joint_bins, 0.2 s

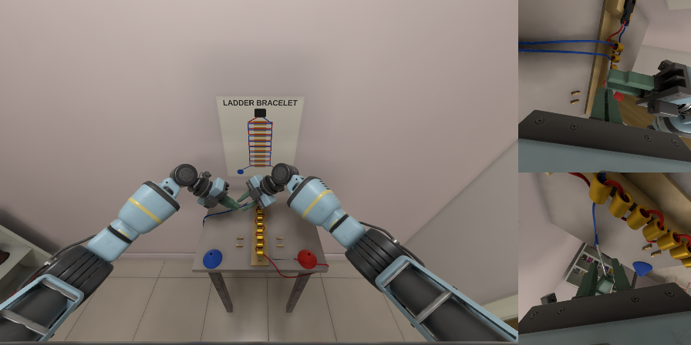R joints 66 4 -46 60 74 -71 78, 561 61 107, 0 70 -71, -71 -50 -49, 26. L joints 61 25 -43 78 84 -76 30, 541 88 119, 0 -70 -71, 0 -71 70, 3. Torso joints 488. Base. Head 0 40. Camera 137 0 621, 77 0 -64, 0 -100 0

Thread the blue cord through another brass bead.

128 127 128 126 128 129 127 61 128 128 128 128 128 128 128 1 128 128 128 128 128 128
